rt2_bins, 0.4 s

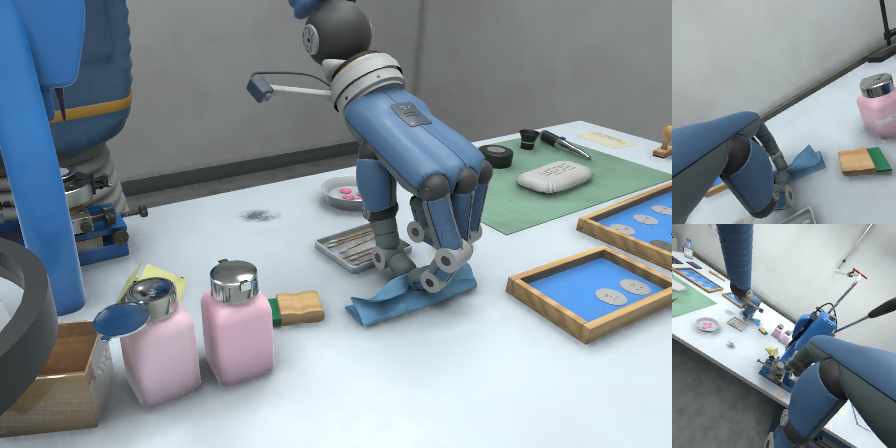R 416 -11 254, 0 0 -100, 100 0 0, 154, tips 26 -17 196, 37 167 199, 7 168 200, -22 168 194. L 933 304 15, 20 0 -98, -98 -9 -20, 0, tips 30 -60 175, 34 -84 177, 11 -72 102, -19 -69 90. Camera 1313 -66 346, -74 50 -44, 55 84 3

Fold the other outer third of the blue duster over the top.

0 128 128 128 128 128 128 0 128 128 128 128 128 128 128 128 128 128 128 128 128 128 128 128 128 128 255 128 128 128 128 128 128 128 128 128 128 128 128
